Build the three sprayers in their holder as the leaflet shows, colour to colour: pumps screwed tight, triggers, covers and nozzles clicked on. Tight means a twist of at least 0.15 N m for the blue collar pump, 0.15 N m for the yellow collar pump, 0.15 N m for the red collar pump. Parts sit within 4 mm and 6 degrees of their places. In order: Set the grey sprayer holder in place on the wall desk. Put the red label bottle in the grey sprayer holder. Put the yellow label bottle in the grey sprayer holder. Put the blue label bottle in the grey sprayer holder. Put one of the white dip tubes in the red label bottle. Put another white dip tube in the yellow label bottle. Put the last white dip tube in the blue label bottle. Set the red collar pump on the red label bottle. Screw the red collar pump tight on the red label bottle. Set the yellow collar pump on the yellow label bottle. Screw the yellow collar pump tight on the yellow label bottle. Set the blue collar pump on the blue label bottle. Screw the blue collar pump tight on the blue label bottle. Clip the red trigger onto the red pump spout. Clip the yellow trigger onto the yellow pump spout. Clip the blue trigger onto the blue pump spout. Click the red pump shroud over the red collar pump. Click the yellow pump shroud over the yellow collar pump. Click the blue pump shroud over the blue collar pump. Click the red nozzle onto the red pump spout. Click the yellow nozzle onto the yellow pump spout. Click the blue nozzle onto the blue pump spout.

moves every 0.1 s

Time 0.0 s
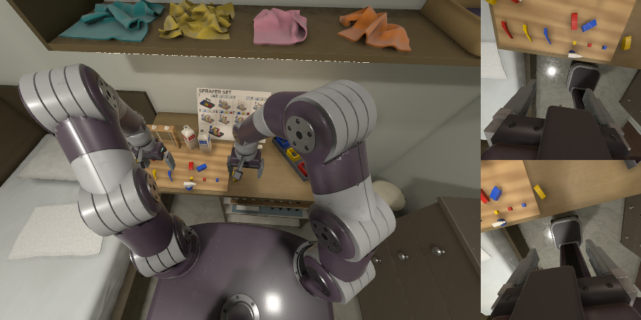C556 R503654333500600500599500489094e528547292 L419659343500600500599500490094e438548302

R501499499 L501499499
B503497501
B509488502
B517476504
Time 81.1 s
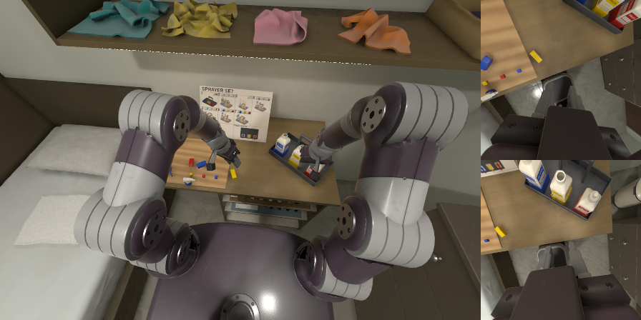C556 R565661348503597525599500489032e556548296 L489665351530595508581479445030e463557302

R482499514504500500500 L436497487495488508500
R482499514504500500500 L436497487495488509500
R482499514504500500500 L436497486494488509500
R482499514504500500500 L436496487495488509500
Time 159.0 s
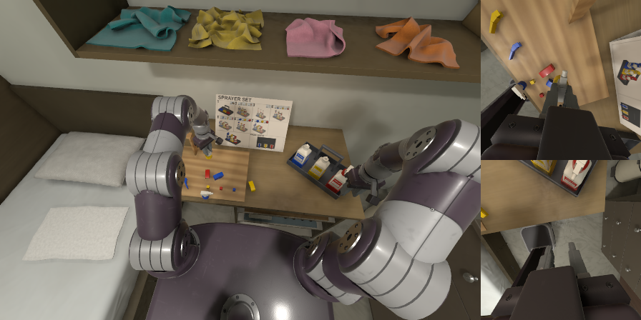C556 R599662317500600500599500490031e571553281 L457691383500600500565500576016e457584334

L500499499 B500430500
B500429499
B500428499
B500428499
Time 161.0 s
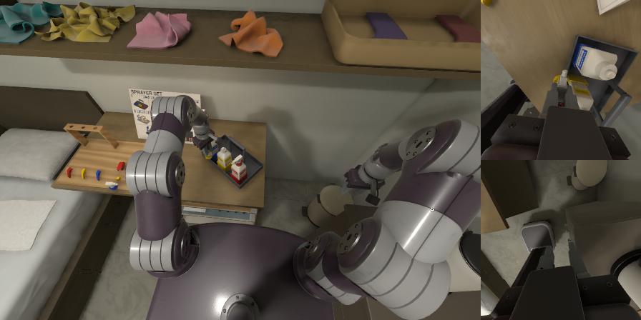C556 R599662317500600500599500490031e568553281 L456690383500600500565500576016e454584334

B500494500
hold
hold
hold
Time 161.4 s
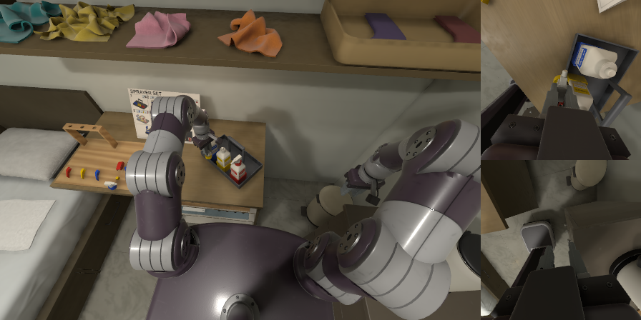C556 R599662317500600500599500490031e570553281 L457691383500600500565500576016e457584334

hold
hold
L504493491500487500500
L508486483500473500500
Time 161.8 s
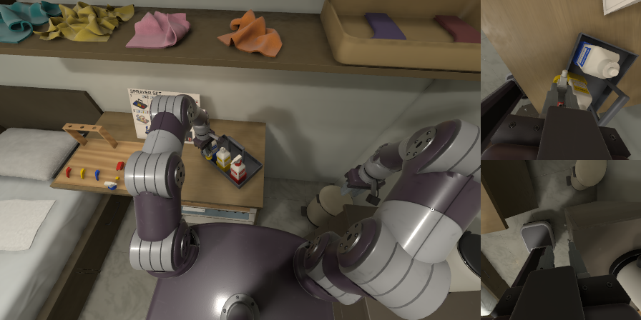C556 R599662317500600500599500490031e570553280 L458689381500600500554500584016e457582333

L512477480500462500500
L517471480500454500500
L521467486499451500500
L522466493499451500500
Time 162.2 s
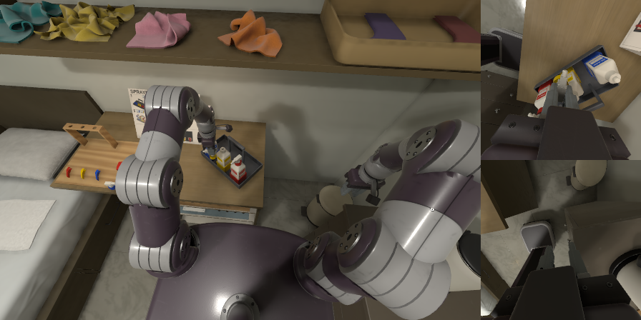C556 R599662317500600500599500490031e570553281 L466676375500600500487500599016e461570326

L522469503499452500500
L521474511500455500500
L517484518500459500500
L513493522500464500500
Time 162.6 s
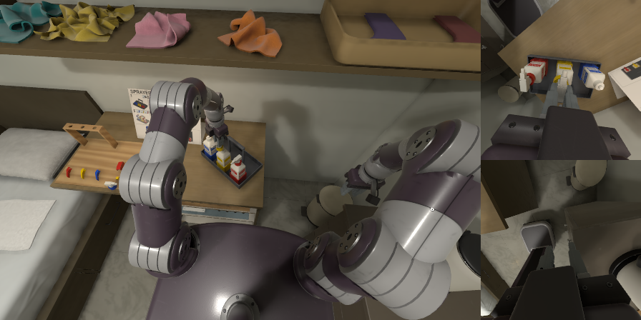C556 R599662317500600500599500490031e570553281 L473667379500600500433500575016e465567325

L509500521501471500500
L504504516501478500500
L501504508501487500500
L500503502
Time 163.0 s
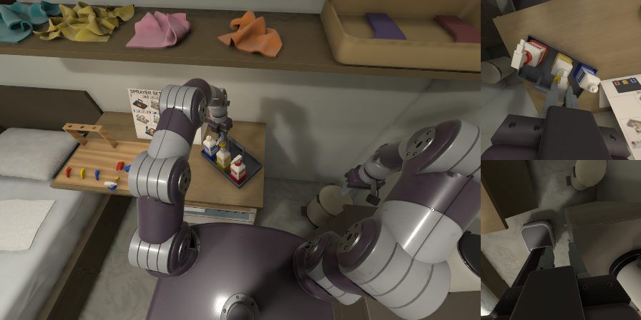C556 R599662317500600500599500490031e570553280 L476668386500600500412500547016e467573328

hold
hold
hold
hold
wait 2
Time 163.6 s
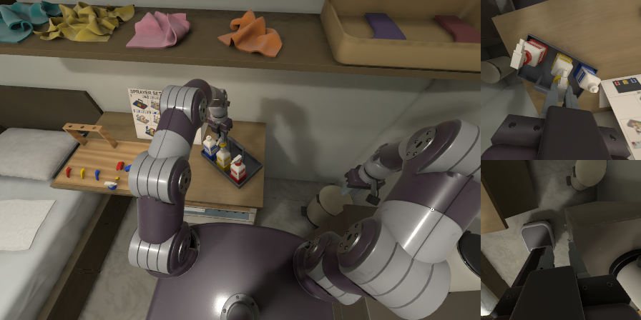C556 R599662317500600500599500490031e570553281 L476669386500600500412500548016e467573329

L497506497501502500500
L496513496502503499500
L497515497
L498514499501501500500
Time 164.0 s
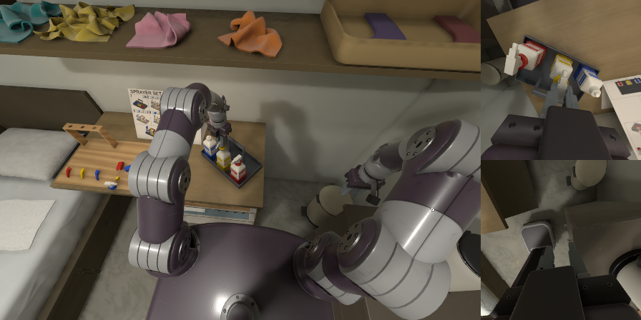C556 R599662317500600500599500490031e570553281 L475675386500600502413499550016e466575329

L499510500
L500505499
hold
hold
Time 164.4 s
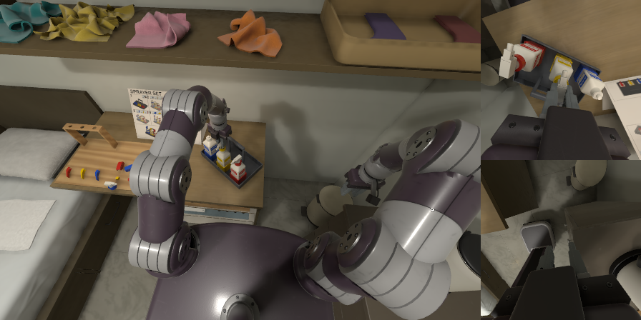C556 R599662317500600500599500490031e570553281 L475677386500600502414499551016e466576330

hold
hold
L500500500
L500502500
L499503499
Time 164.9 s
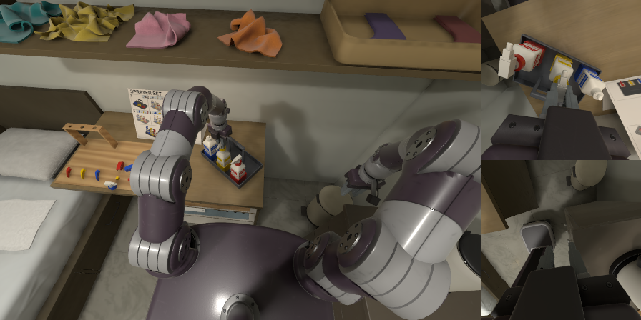C556 R599662317500600500599500490031e570553281 L475678386500600502414499551016e467577330

L499503499
L499503499
L500503499
L500503499
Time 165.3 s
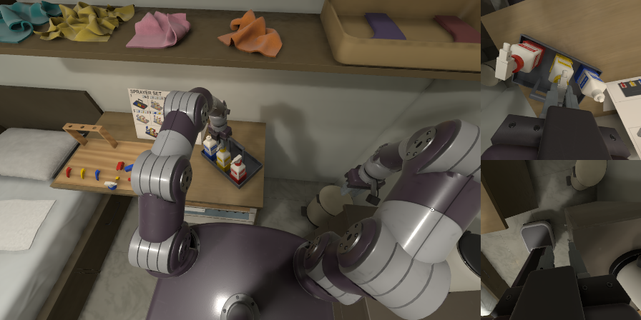C556 R599662317500600500599500490031e570553281 L475680386500600502414499551016e467578331

L499502499
L499501499
hold
hold
L499501499500523500500
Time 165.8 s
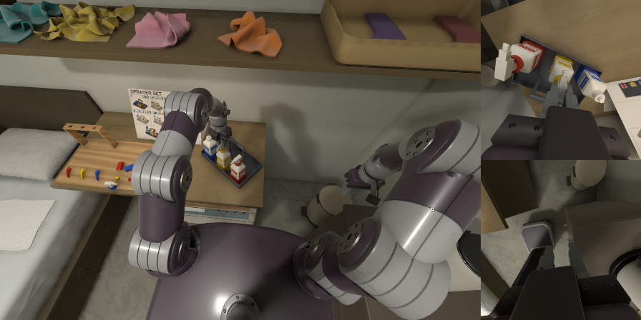C556 R599662317500600500599500490031e570553281 L475680386500600502414499551016e467578331

L499501499500547500500
L499501499501555500500
L499501498501555500500
L499501499500555499500
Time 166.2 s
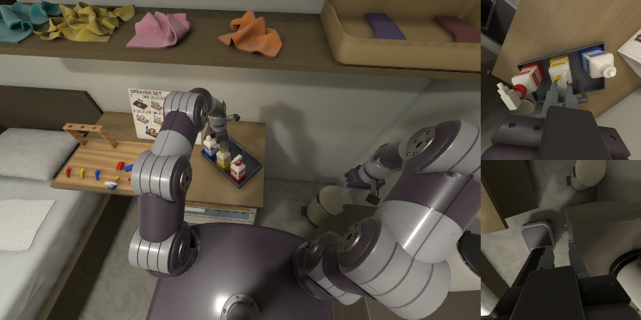C556 R599662317500600500599500490031e570553281 L475680386501600502473498596016e466578331

L499501499500555499500
L500501499500555499500
L500501499500556500500
L500501499500556499500
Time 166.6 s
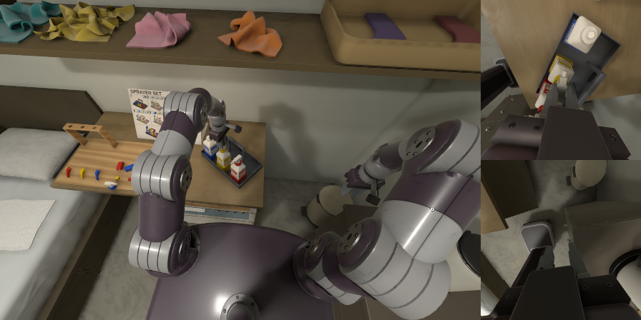C556 R599662317500600500599500490031e570553281 L475680386501600501554498584016e466579332

L499501499499555499500
L500501499499555499500
L500501498499555499500
L500501498499555500500
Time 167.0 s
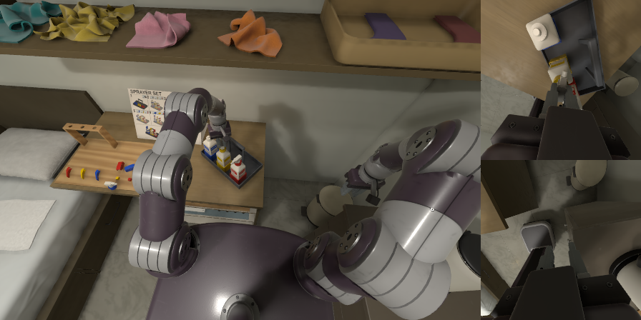C556 R599662317500600500599500490031e570553281 L475680386501600499599499516016e466580332

L500501497499556500500
L499501497499556500500
L499501498499552500500
L499501498499534500500
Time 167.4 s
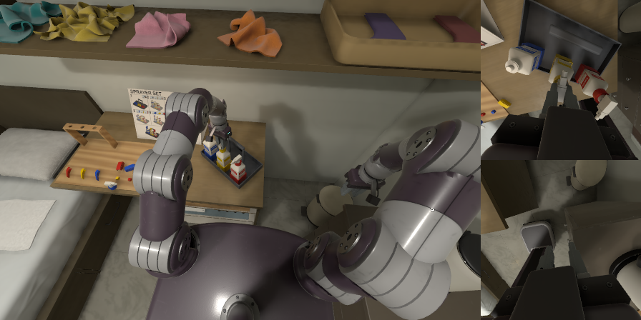C556 R599662317500600500599500490031e570553281 L475680386500600499578499438016e466580332

L499501498499515500529
hold
hold
hold
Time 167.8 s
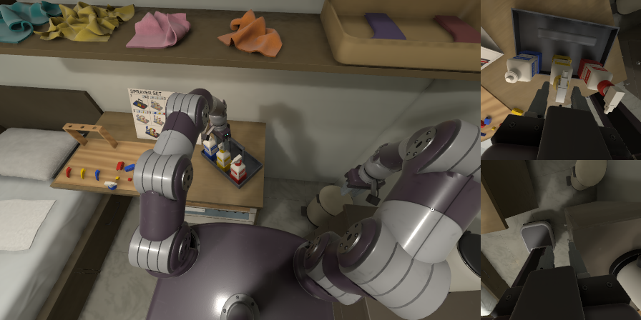C556 R599662317500600500599500490031e570553281 L475681386500600498569499428045e466580333

L500499498500496501540
L500498498501476501540
L499498498502454500519
L499499499501444500500
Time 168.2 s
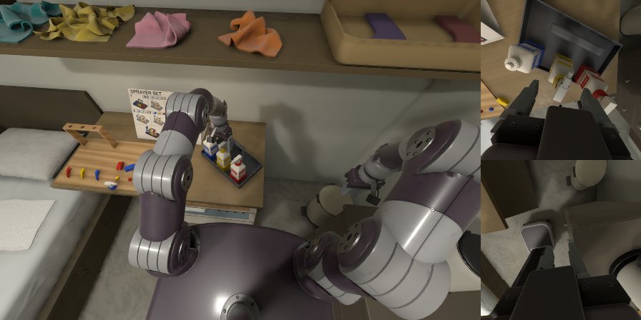C556 R599662317500600500599500490031e570553281 L475680386500600499586500448085e467580332

L499499500500443500500
L500499499500443500500
L500499499501442500500
L499499499500442501500
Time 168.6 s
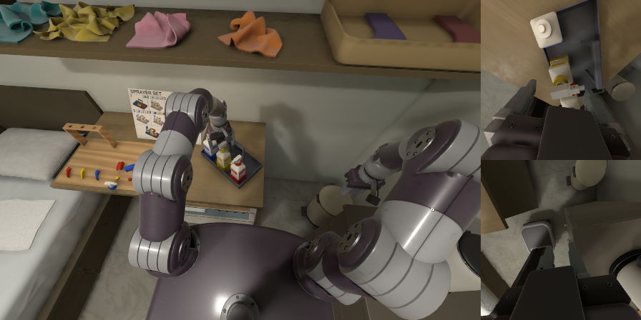C556 R599662317500600500599500490031e570553281 L475681386500600500594500533094e467579332

L499498499500443500500
L500499499500443500500
L500499499500443500460
L499499499500443500460
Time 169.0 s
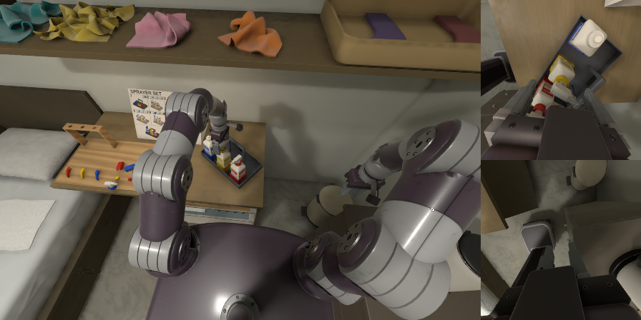C556 R599662317500600500599500490031e570553281 L475680386500600500523500597085e467580332

L499499499500443501460
L499499499500443501485
L500499499501446500500
L500500499501465500500
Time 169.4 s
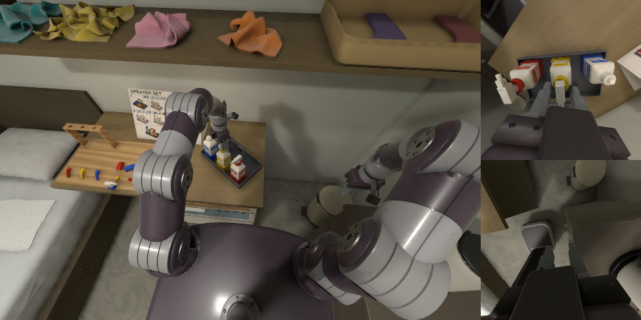C556 R599662317500600500599500490031e570553281 L475680386500600500441500581040e466579332

L499499499500485500460
L499499499
hold
hold
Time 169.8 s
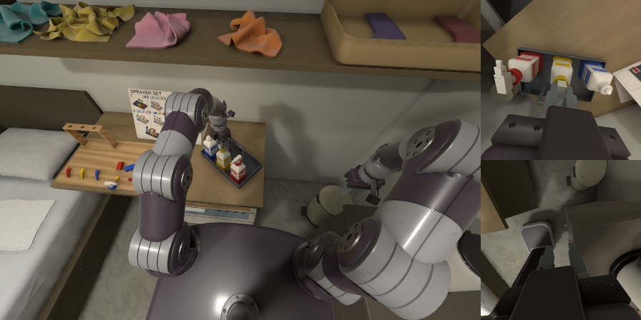C556 R599662317500600500599500490031e570553281 L475680386500600500431500572016e466580332

L500499499500504500500
L500499499500525500500
L499499499500546500500
L499499499500555500500
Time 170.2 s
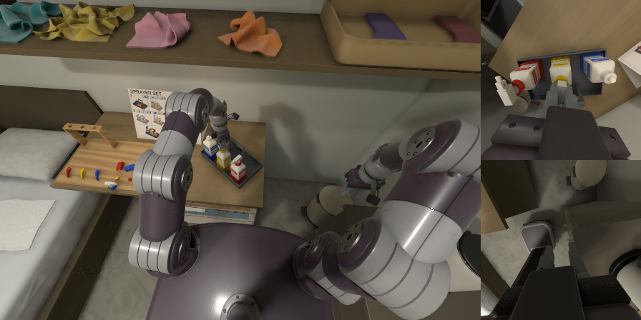C556 R599662317500600500599500490031e570553281 L475680386500600500462500592016e467580332

L499499499500557499500
L499499499500558499500
L500499499500558499500
L500499498500558500500
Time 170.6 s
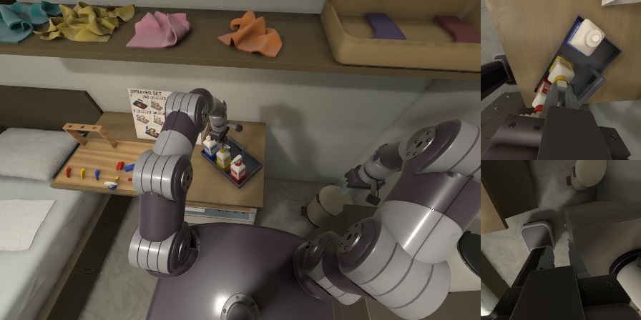C556 R599662317500600500599500490031e570553281 L475681386500600500537500593016e467579332

L500499498500557500500
L500499499499557499500
L499499499499558499500
L499500498499558499500
